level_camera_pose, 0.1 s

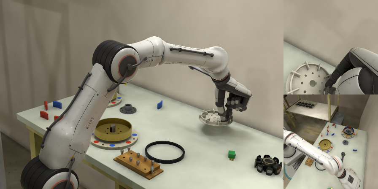R 347 619 1339, 0 100 1, 80 -1 60, 0, tips 21 57 176, 24 75 177, 9 63 90, -14 59 81, -31 59 73. Base. Camera 1544, 1 37 93, 100 -4 0
R587655585500600501580499560000t500500500i500500500m500500500r500500500l500500500 B500500500

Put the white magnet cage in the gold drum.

R577651583500600501589499547000t505537483i507466482m500501499r500501499l500501499
